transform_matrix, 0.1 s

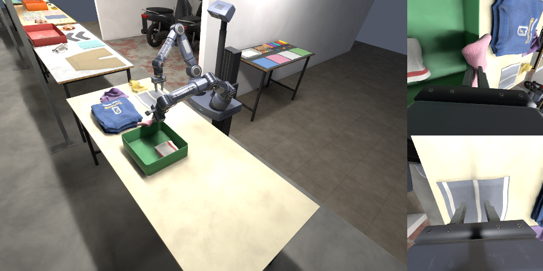R 377 -251 125, 0 0 -100, 100 0 0, 43. L 647 130 167, 5 -54 -84, -9 -84 53, 10. Base. Camera 1208 1197 1045, -53 -55 -64, -76 64 8
right matrix: -0.001 1.000 0.002 0.377 1.000 0.001 0.000 -0.251 0.000 0.002 -1.000 0.125; gripper: 0.043
left matrix: 0.995 -0.094 0.045 0.647 -0.055 -0.842 -0.537 0.130 0.089 0.532 -0.842 0.167; gripper: 0.010
base: 0.000 0.000 0.000

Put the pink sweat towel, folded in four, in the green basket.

left matrix: 0.992 -0.070 0.108 0.641 -0.014 -0.893 -0.450 0.114 0.128 0.445 -0.887 0.201; gripper: 0.007
